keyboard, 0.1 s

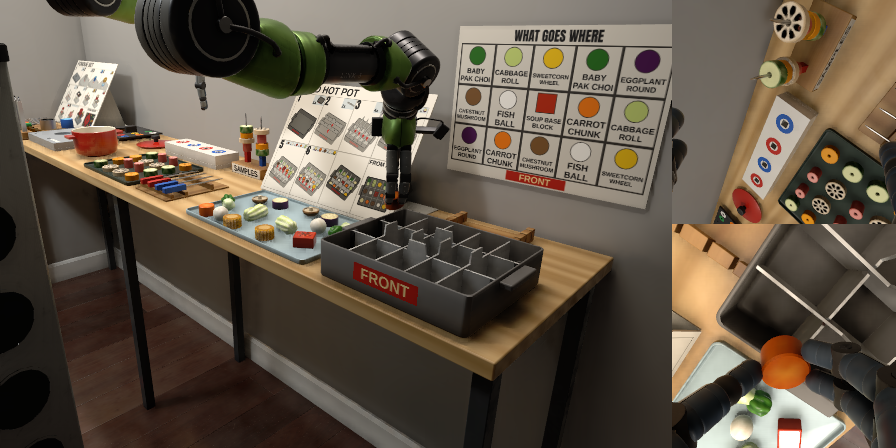R 109 255 864, 0 100 0, -2 0 -100, 26, tips 0 -23 145, 12 20 146, -12 22 146. L -308 117 1354, 16 84 52, -36 54 -76, 126, tips 0 75 145, 12 -74 147, -12 -74 147. Base. Camera 369, 0 35 94, 100 -1 0

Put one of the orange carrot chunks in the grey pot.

R> d9 s15 e4 x15
